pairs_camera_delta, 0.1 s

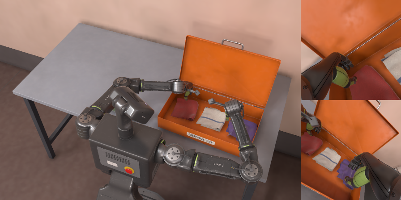R 398 80 1751, 1 64 77, 40 -71 58, 30, tips 15 24 124, 21 69 125, 4 69 125, -13 70 122, -28 72 109. L 222 -25 2021, 10 60 79, -42 75 -52, 30, tips 15 -24 124, 21 -69 126, 4 -69 126, -12 -70 122, -27 -72 109. Base. Camera 1562, -2 -67 -74

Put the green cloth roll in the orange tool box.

R: position x=+0 y=+0 z=+0 rotation rx=+0.0 ry=+0.0 rz=+0.0 grip=+1 thumb thumb_x=+0 thumb_y=+0 thumb_z=+0 index index_x=+0 index_y=+0 index_z=+0 ring ring_x=+0 ring_y=+0 ring_z=+0 | L: position x=-5 y=-9 z=-19 rotation rx=-1.0 ry=-0.4 rz=+0.4 grip=-1 thumb thumb_x=+0 thumb_y=+0 thumb_z=+0 index index_x=+0 index_y=-1 index_z=+0 middle middle_x=+0 middle_y=+0 middle_z=+0 ring ring_x=+0 ring_y=+0 ring_z=+0 little little_x=+0 little_y=+0 little_z=+0 | base forward=+0 left=+0 turn_left=+0.0
